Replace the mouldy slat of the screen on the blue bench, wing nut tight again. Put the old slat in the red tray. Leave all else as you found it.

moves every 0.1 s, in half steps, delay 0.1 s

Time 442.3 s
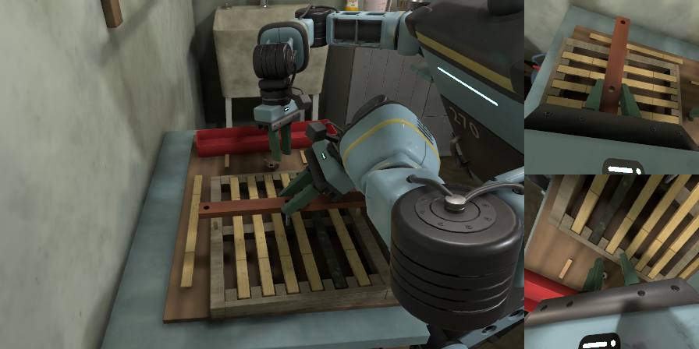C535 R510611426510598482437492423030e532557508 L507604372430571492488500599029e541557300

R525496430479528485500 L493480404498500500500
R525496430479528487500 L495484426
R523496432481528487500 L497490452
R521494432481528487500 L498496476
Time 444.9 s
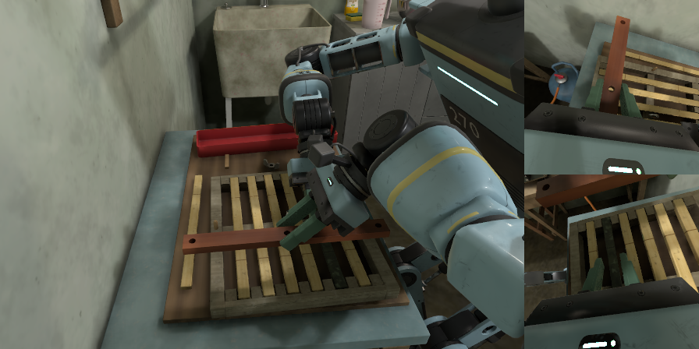C535 R527616374509570429401500487030e527579490 L506599349430571491488500599029e555553278

R500520500
R500516500500500500500
R500510500
R500504500
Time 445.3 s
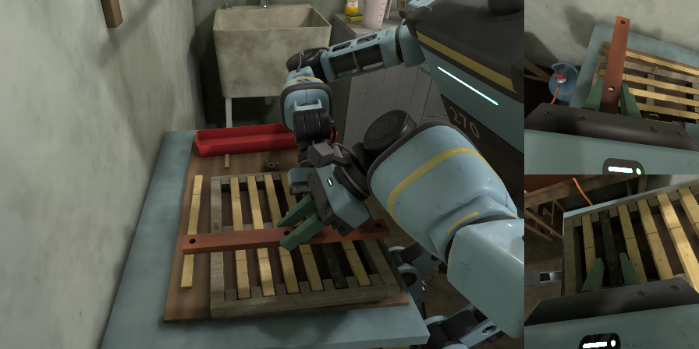C535 R528621374508570429401500488030e529581490 L506599349430571491488500599029e555553278

hold
R500500500500500500470
hold
hold
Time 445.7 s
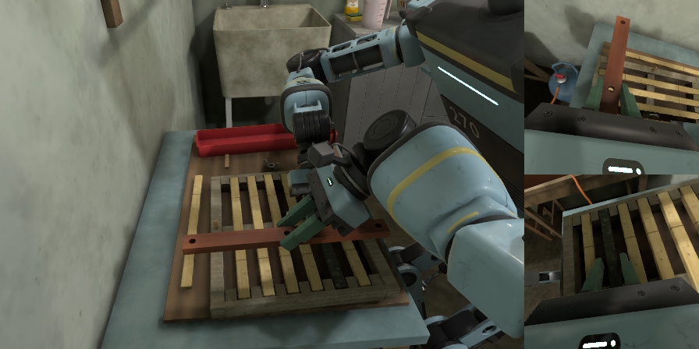C535 R528622374509569429401500488028e529581490 L506599349430571491488500599029e555553278

hold
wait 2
R500494500
R500486500
R498468502
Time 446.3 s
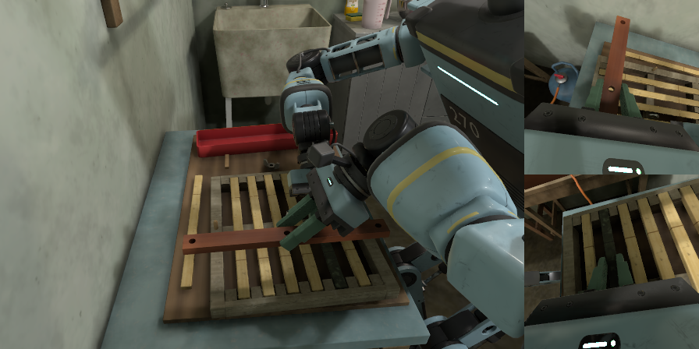C535 R528621374509569429401500488018e529581490 L506599349430571491488500599029e555553278

R496450506500502500500
R492448523500510500500
R483458541500518500500
R472478560500528500500
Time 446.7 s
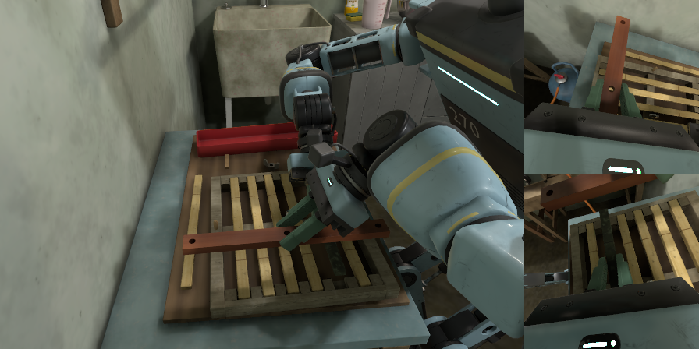C535 R527612376506570428400500491018e528577492 L506599349430571491488500599029e555553278

R467494574500534500500e535488570
R465500579500536500500e541488571
R465500581500536500500e545490567
R465500581500536498500
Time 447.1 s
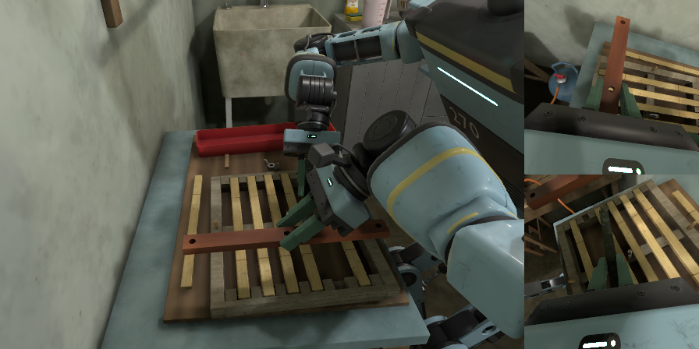C535 R520609391489569429401500515018e535574507 L506599349430571491488500599029e555553278

R464500583500536498500
R464500583502536500500
R466502583502536500500
R468502582500536500500
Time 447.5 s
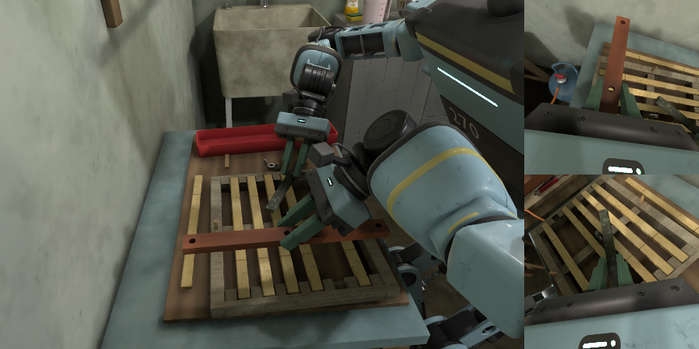C535 R512609410470570435409501542018e546572520 L506599349430571491488500599029e555553278

R466500583500536500500e549478543
R466500583500534500500e545472535
R466500583500534500500
R466502585502536500500
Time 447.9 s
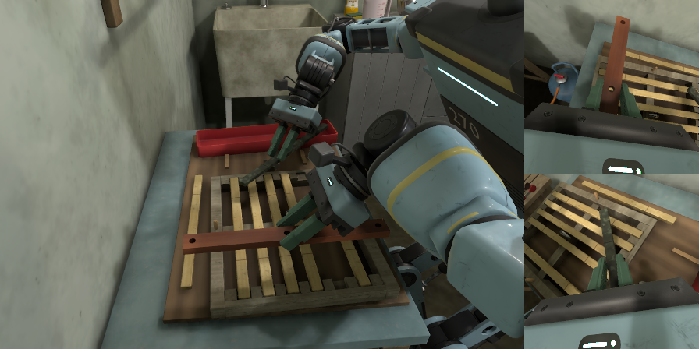C535 R504609428454570445424501565018e557568530 L506599349430571491488500599029e555553278

R468502584502538500500
R468502586500538500500
R468500586500536500500
R468500586500536500500
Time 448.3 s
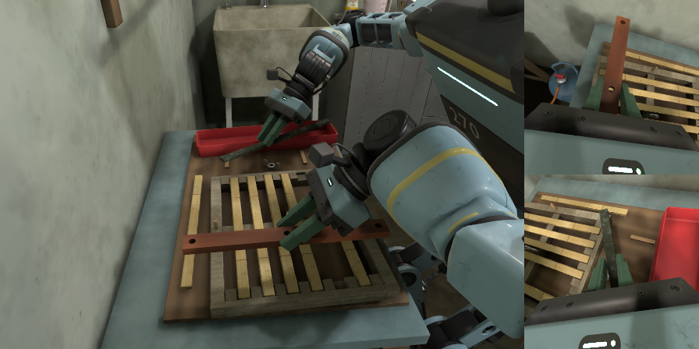C535 R497610447441570460445501584018e567564536 L506599349430571491488500599029e555553278

R468500584500536500500
R470502584502534500500
R473504578502532500500
R478510560500526500500
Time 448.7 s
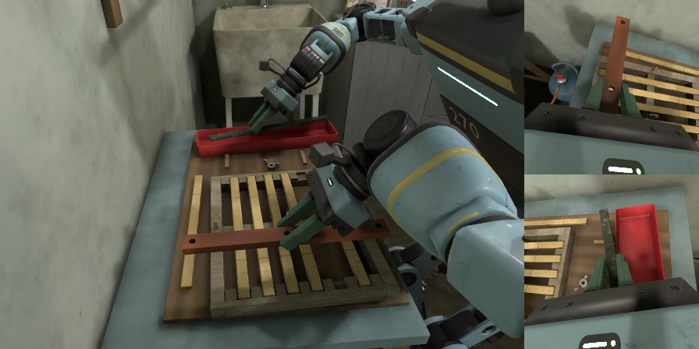C535 R490610466432570478469501595018e573560539 L506599349430571491488500599029e555553278

R487518541500518500500
R494518523
R498514506502504500500
R500510500
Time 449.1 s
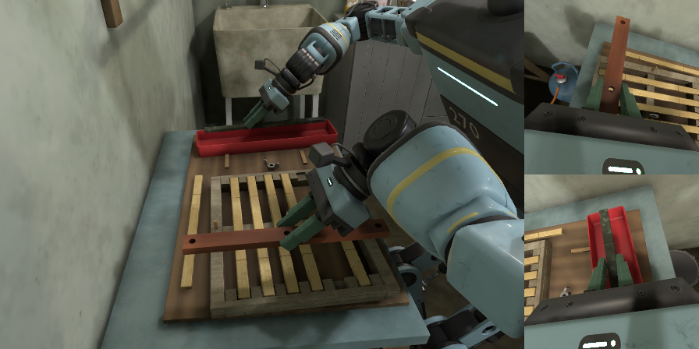C535 R486613475430570487483501599018e575560539 L506599349430571491488500599029e555553278

R500506500500500500500
hold
hold
hold
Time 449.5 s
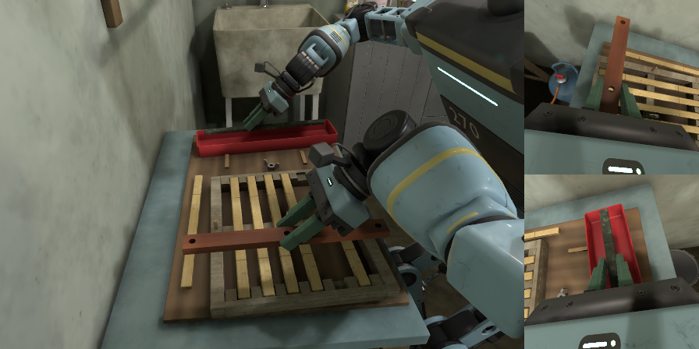C535 R486615476430570488484500599018e574561539 L506599349430571491488500599029e555553278

R502506498
R502518498500498500500
R502532498
R502542498
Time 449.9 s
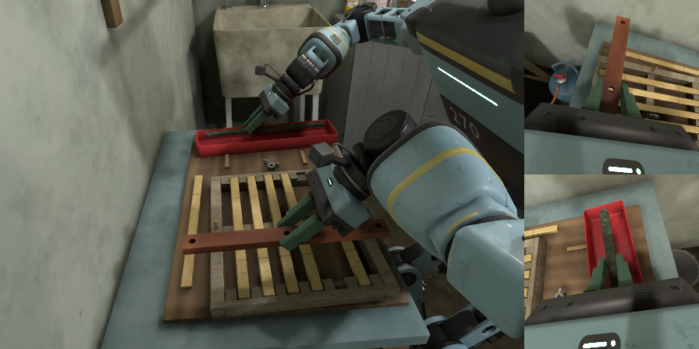C535 R486617475430570488483500599018e574561539 L506599349430571491488500599029e555553278

R502538498e492506497
R502528500
R500516500
R502510500
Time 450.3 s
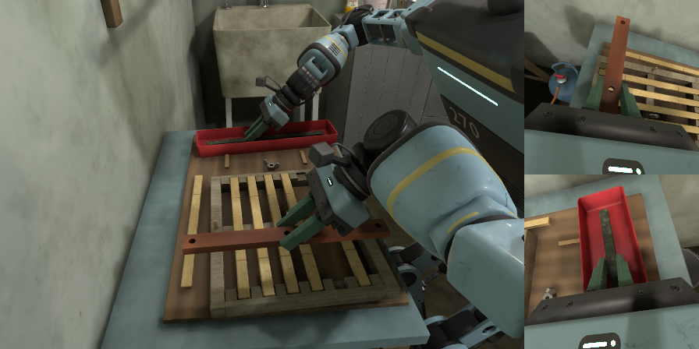C535 R486625475430570487483500599018e573563538 L506599349430571491488500599029e555553278

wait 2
R500500500
hold
R500500500500500500510
hold
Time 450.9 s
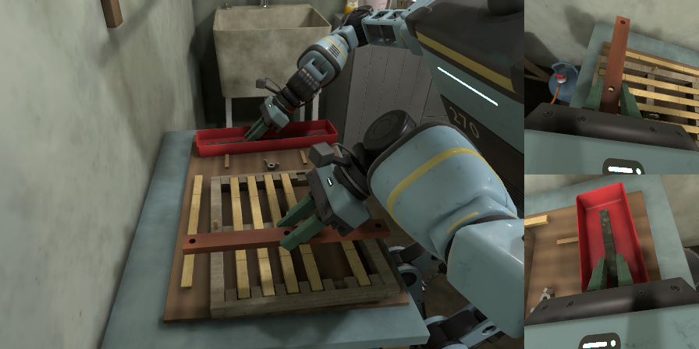C535 R486625475430570487483500599018e572563538 L506599349430571491488500599029e555553278

hold
hold
R500498500
R500484500
R500468500
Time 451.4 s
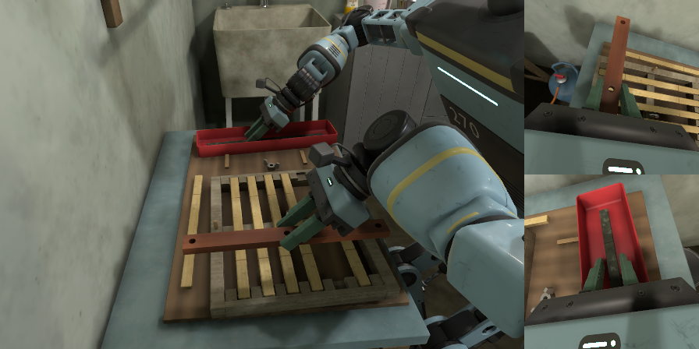C535 R487625475430570487483500599028e572563538 L506599349430571491488500599029e555553278

R498448496500498500500
R495436490500496500500
R492446470500488498500
R487466451500478500500
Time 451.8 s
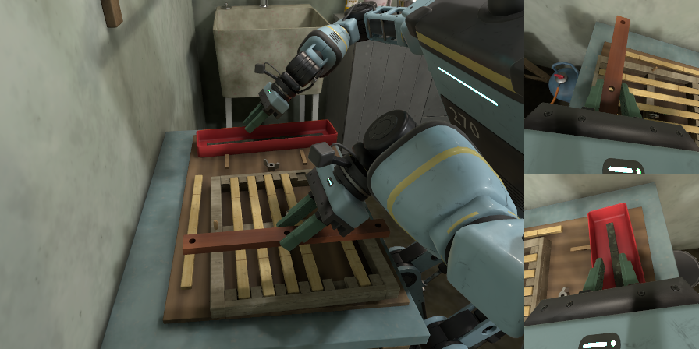C535 R486613473430570486480500598028e574560539 L506599349430571491488500599029e555553278

R479484433500472500500
R477496423500468500500
R476500417500464500500
R478500417500464500500e448514472
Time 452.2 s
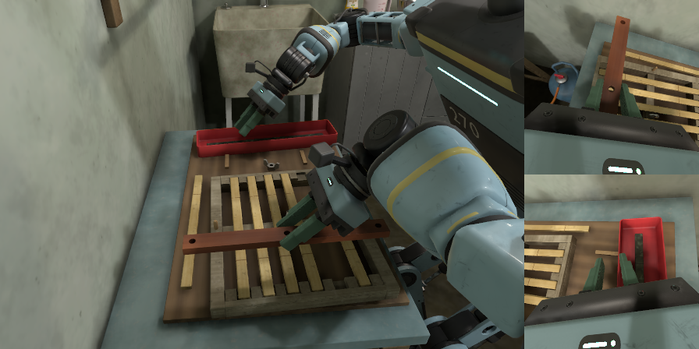C535 R482610458435570471459500591028e566564535 L506599349430571491488500599029e555553278

R478500417500464500500
R478500417500466500500
R480502417500466500500
R480502419500464500500
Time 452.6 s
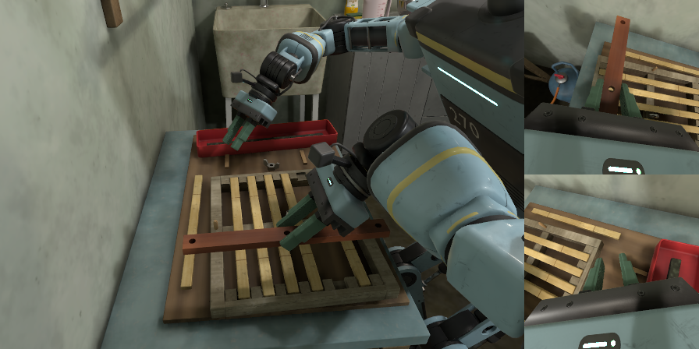C535 R477610440446571455436500577028e554567528 L506599349430571491488500599029e555553278

R480502419500464500500
R480500417500464500500
R480500417498464500500e446506442
R480500419500464500500e450502441
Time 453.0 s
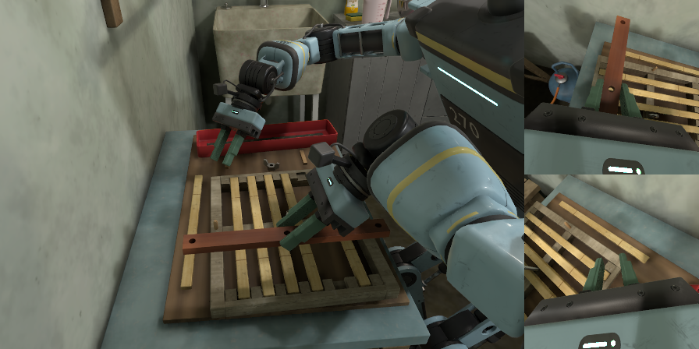C535 R472611421461571441417500556028e542571517 L506599349430571491488500599029e555553278

R481500421500464502500e451506433
R481500421500466502500
R481502421500466500500
R481502423500464500500
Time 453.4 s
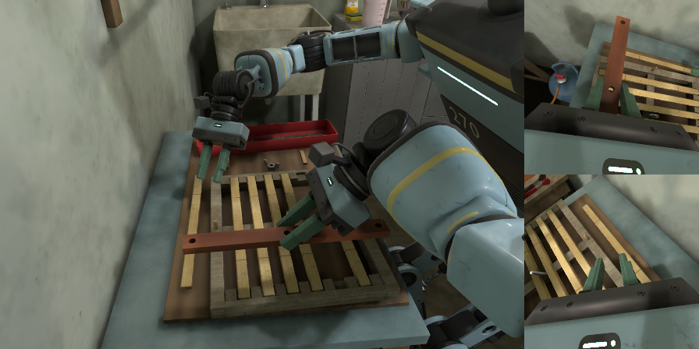C535 R468611401480571432404500529028e529573497 L506599349430571491488500599029e555553278

R481500423500464500500
R481500423500466502500
R481502427500468502500
R483506435500470500500
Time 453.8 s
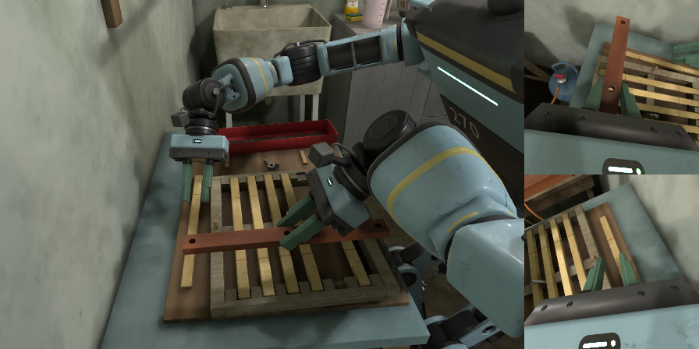C535 R464611386496571429400500506028e523574481 L506599349430571491488500599029e555553278

R489516457500480500500
R494524476500490502500
R497522492500496502500
R498514498
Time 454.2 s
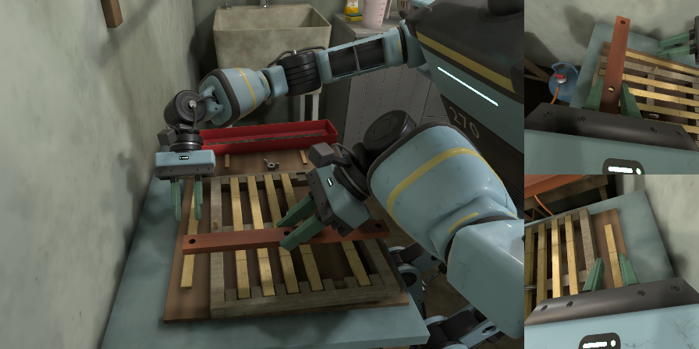C535 R462615377506570429400500492028e520574464 L506599349430571491488500599029e555553278

R498508502
R500504502
hold
R500502500
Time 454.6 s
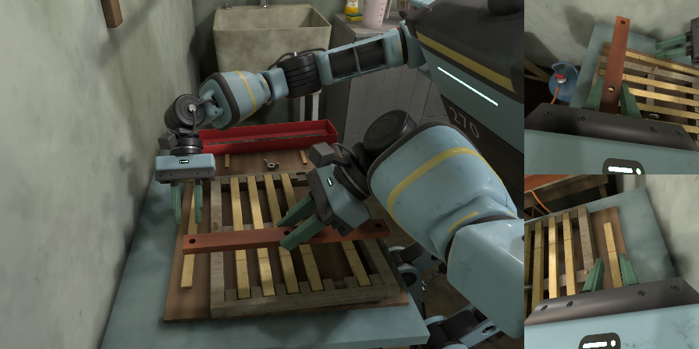C535 R462617378506570429400500492028e521574463 L506599349430571491488500599029e555553278

hold
hold
R500512502
R500528504
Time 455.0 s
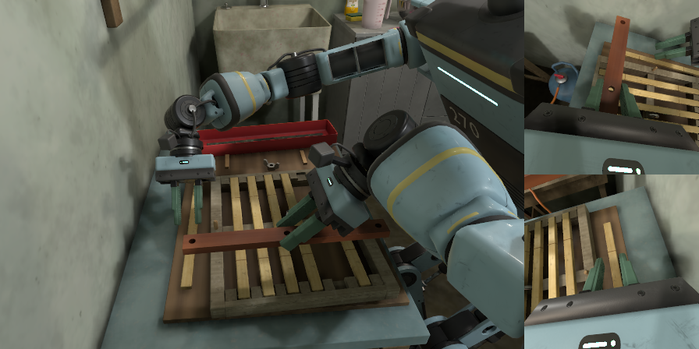C535 R462617378506570429400500492028e521575463 L506599349430571491488500599029e555553278

R500540502
R500542502
R500534500
R498520500
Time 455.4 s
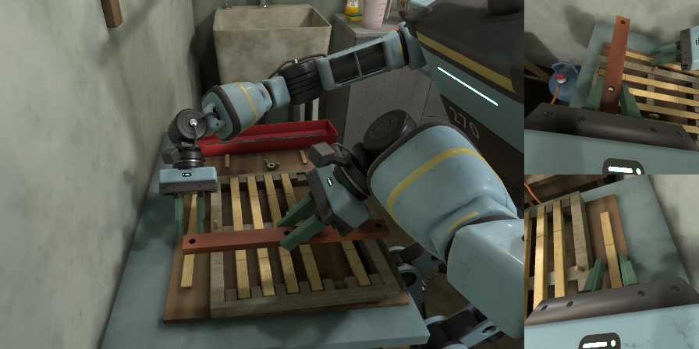C535 R462626378506571429400500492028e522578461 L506599349430571491488500599029e555553278

R500506500502498500500
hold
R500500500500500500500
R500500500500500500472
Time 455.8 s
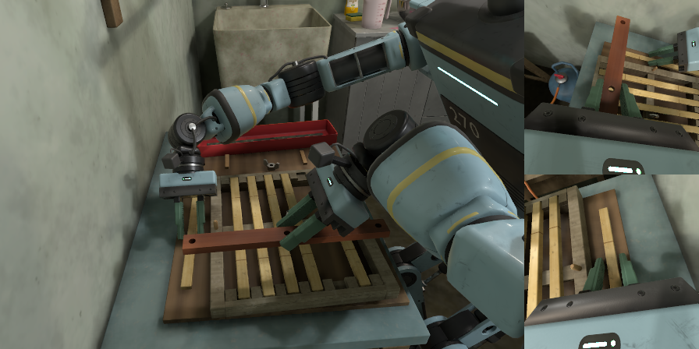C535 R462627378507571430400500491028e522579460 L506599349430571491488500599029e555553278

hold
hold
hold
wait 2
R500480500
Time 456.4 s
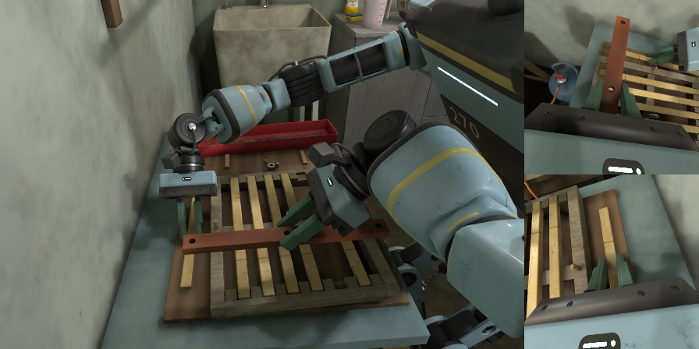C535 R462627378507571430400500491018e522579460 L506599349430571491488500599029e555553278

R500458500
R506436500
R518424499
R544440499
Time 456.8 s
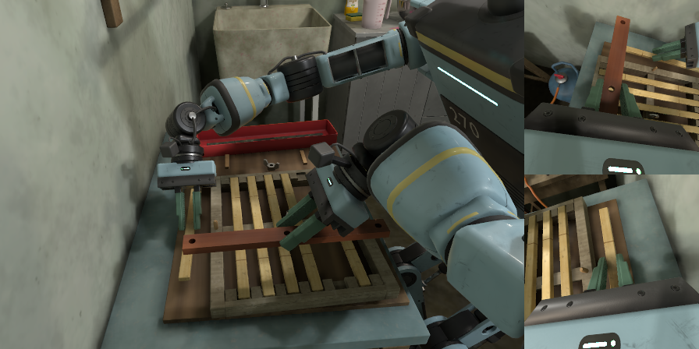C535 R463619378506571430400500491018e521575463 L506599349430571491488500599029e555553278

R570466497
R592486496498498498500
R606496495e514506563
R610502494500496500500e514502557
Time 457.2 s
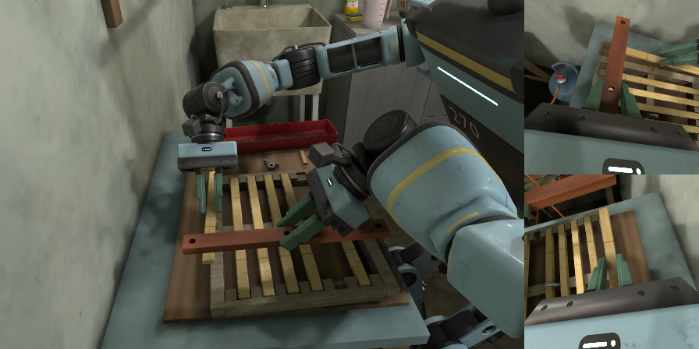C535 R477610377506571430400500491018e522574476 L506599349430571491488500599029e555553278

R610500492500496500500
R608500493
R608500493
R608500495500496498500
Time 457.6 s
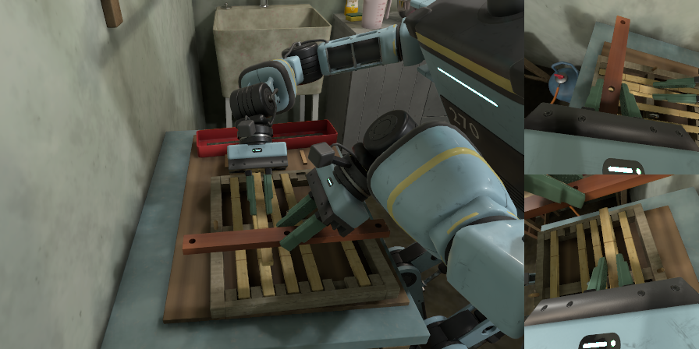C535 R501610376507571430401500490018e525575486 L506599349430571491488500599029e555553278

R602500495
R586508496500498500500
R566516495
R538526497e506512502
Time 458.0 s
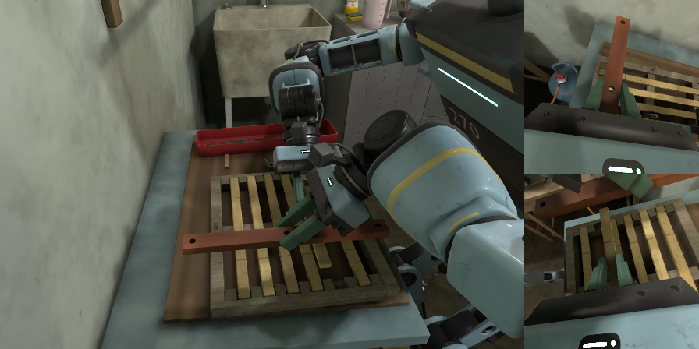C535 R522610375508571430401500488018e527576490 L506599349430571491488500599029e555553278

R514532499e506512500
R502528500500498500500e504512500
R500518500
R500508500
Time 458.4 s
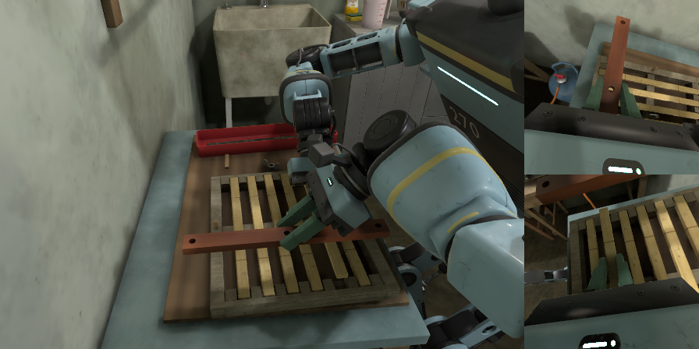C535 R528616375509570430401500487018e528579490 L506599349430571491488500599029e555553278

R500504500
hold
hold
hold
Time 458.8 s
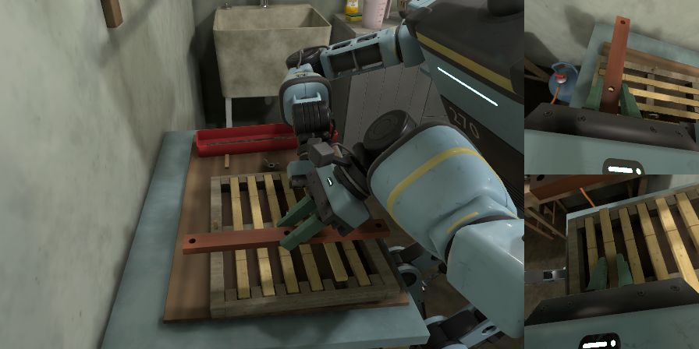C535 R528618375509570430401500487018e528580490 L506599349430571491488500599029e555553278

R500502500
R500504498502500500500
R500506498506500502500
R500508498506500502500
R502510498
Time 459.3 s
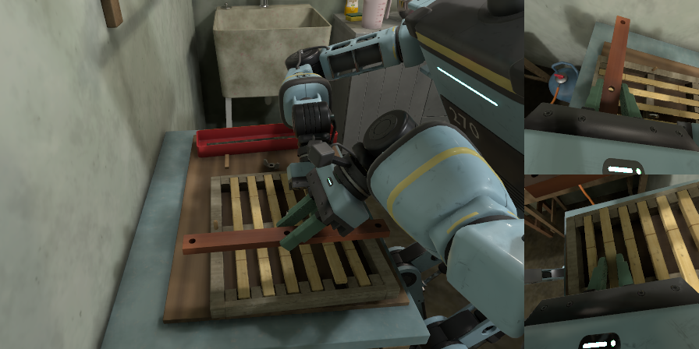C535 R528619374509572432401500487018e528580489 L506599349430571491488500599029e555553278

R502510498
R502508496
R500508494
R500508494496500500500
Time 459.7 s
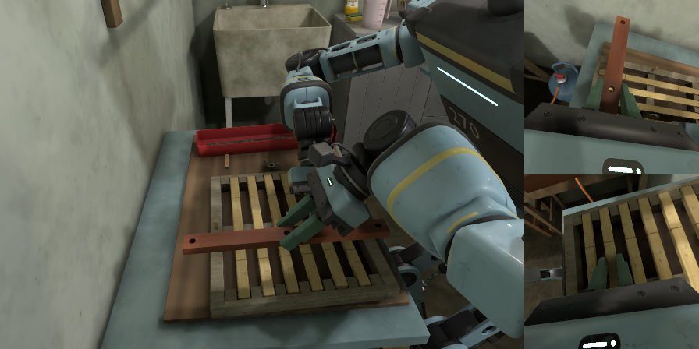C535 R528621374509573432401500487018e528581488 L506599349430571491488500599029e555553278

R500508498
R500506500496500498500
R500506500
hold
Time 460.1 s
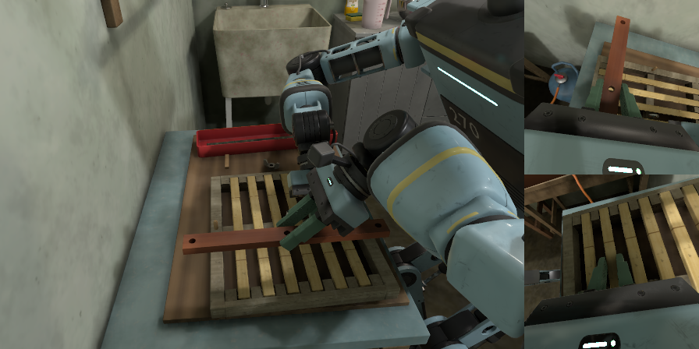C535 R528622373509571430401500487018e529583489 L506599349430571491488500599029e555553278

hold
R500502500498500500512
R500498500
R500482500
R498464502500500500500
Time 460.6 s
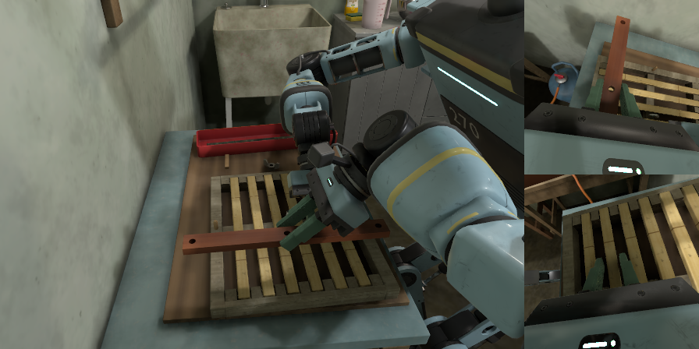C535 R528622373509570429401500487030e529583489 L506599349430571491488500599029e555553278

R497448510504496502500
R494442523506490506506
R487462541511484509500e493452521
R482486559517478511500
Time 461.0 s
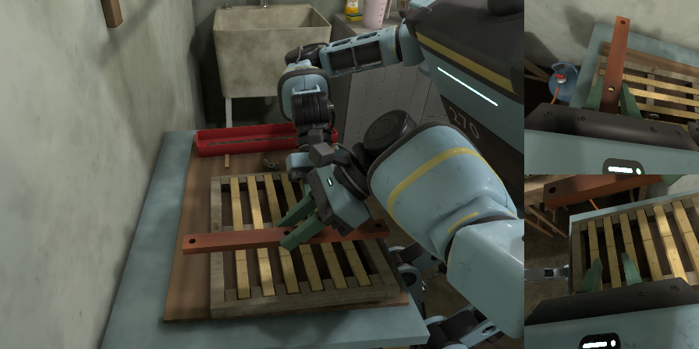C535 R527612376510572431401498484036e527577490 L506599349430571491488500599029e555553278

R479498568519474511500
R479504572519472513500
R477504572519470515500
R477502570519472513500 L500500504
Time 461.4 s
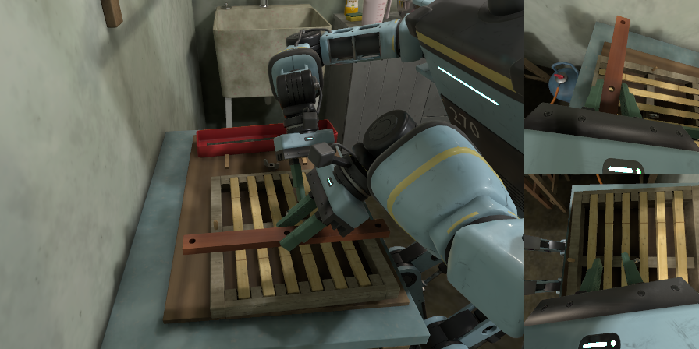C535 R522610390514582444407492465036e528569497 L506599349430571491488500599029e555553278

R477502570521472513500 L501502516
R477502570521472515500 L502506532
R477502572519472515500e508472522 L506512560e456506555
R477502572519472513500 L508518582e443510580
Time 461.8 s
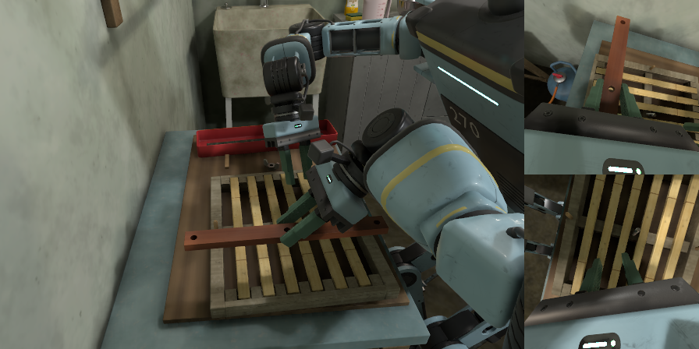C535 R517611406515591460418489444036e529564502 L506600352430571491488500599029e553554282

R475502572519474513500 L508520592e444518592
R475502572519474513500 L510520593e450522596
R475502570519472513500 L510520588502500500500e460512593
R475500570521472515500 L509526578e468492584
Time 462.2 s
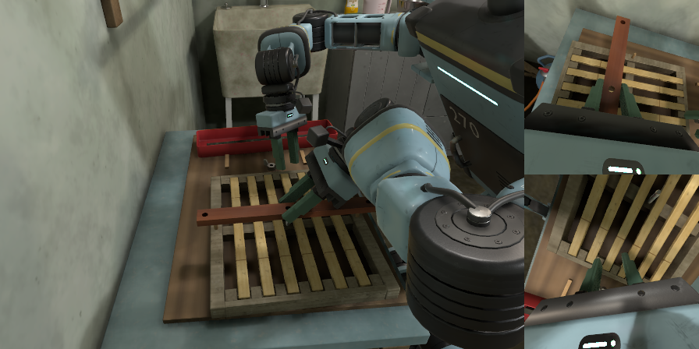C535 R512611422512596476432491427036e532559507 L507604372430571491488501599029e541557301

R475500570521472515500 L506530554e480496562
R475502568519474513500 L502532528
R478510558515478511500 L501528510
R483518545513482509500 L500520502
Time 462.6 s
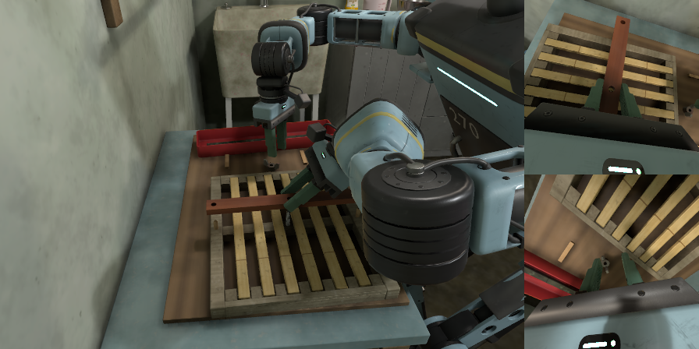C535 R506612437505600493450496413036e534556511 L508611384430571491487500599029e536558314

R490528529508488505500 L500510500
R495534514504494504500
R498532504
R500522500
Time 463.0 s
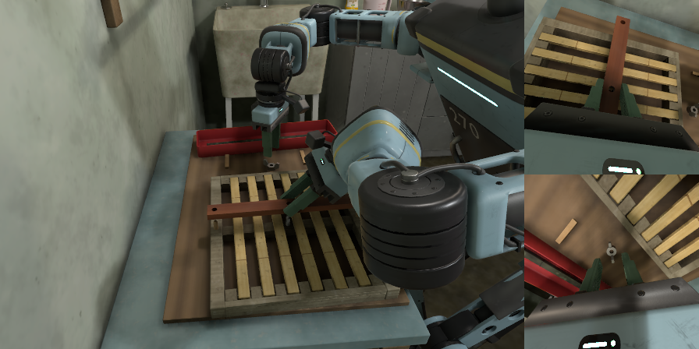C535 R503617444500600500459500409036e536557514 L508614384430571491488500599029e536560315

R500510500
R500504500
hold
hold
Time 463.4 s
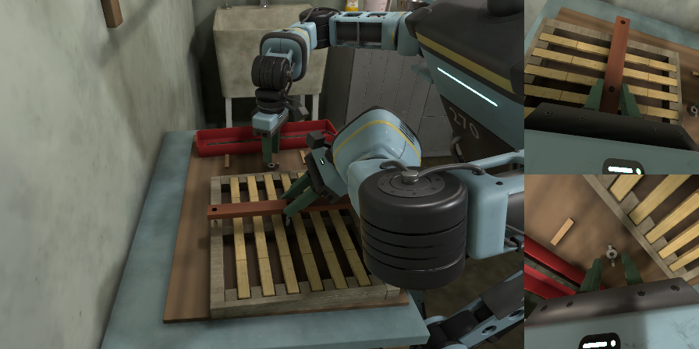C535 R503620444500600500459500409036e536559513 L508614384430571491488500599029e536560315

hold
L500502500500498500500
L500506500
L500512500
R500502500500500500496 L500518500
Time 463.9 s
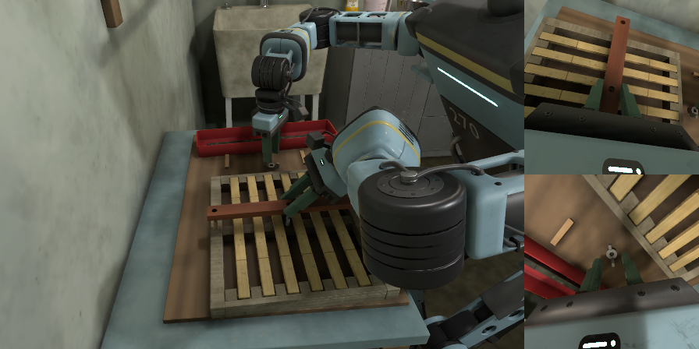C535 R503621444500600500459500409036e536559513 L508614384430571491487500599029e536560315

R500510498 L500520500
R500520498 L500520500
R500530500 L500520500
R500532500 L500520502
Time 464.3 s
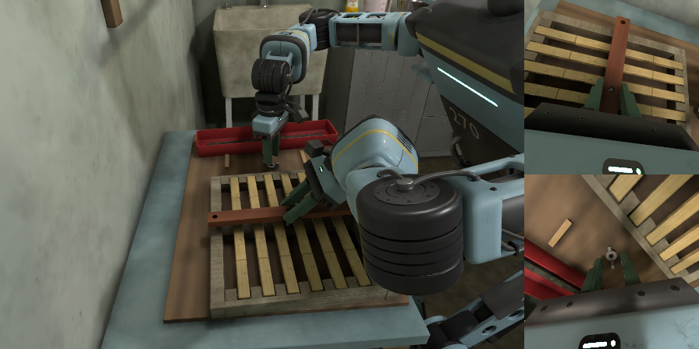C535 R503623444500600500459500409032e536560513 L508619384430571491487500599029e536563315

R502528500 L500516502
R500520500e498500496 L500512500
L500506500
hold
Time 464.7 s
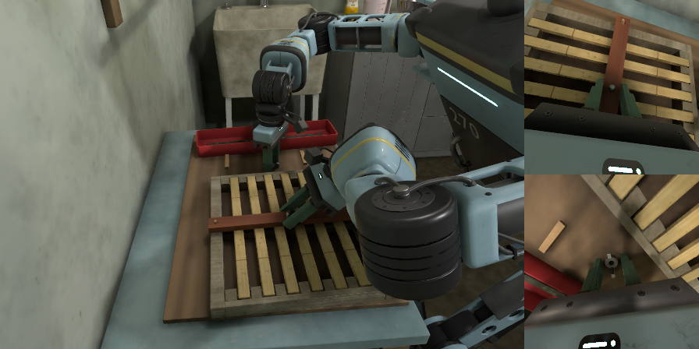C535 R503629444500600500459500409032e536562513 L508622384430571491487500599029e536565316

hold
R500500500500500500468
hold
hold
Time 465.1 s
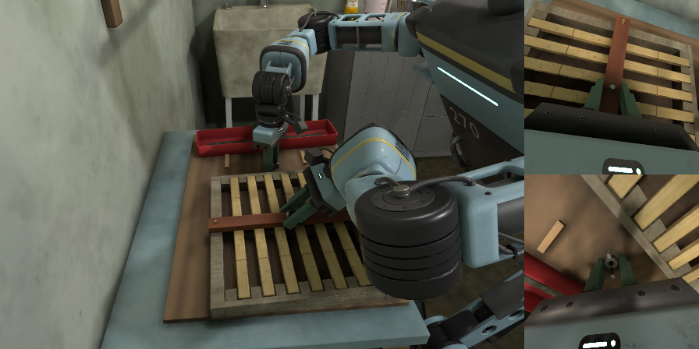C535 R503629444500600500459500409021e536561512 L508622384430571491487500599029e536565316

hold
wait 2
L500502500500500500511
hold
hold
